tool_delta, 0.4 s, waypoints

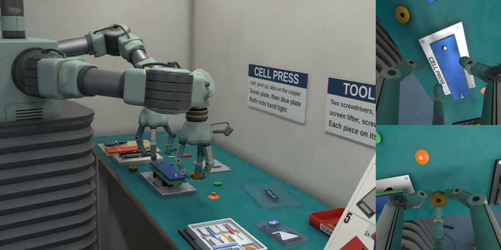R 28 401 1211, 0 100 0, -29 1 -96, 24, tips 0 -20 146, 17 9 145, -17 9 145. L -99 398 1394, 1 100 1, 85 -2 53, 61, tips 0 49 147, 29 -17 146, -29 -17 146. Base. Camera 1290, 0 22 98, 100 -1 0

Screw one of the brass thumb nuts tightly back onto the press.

R431440487500500466485t500509497i489495495m512493494 L605487509501500468484t500484500i496502500m504502500 B500500500
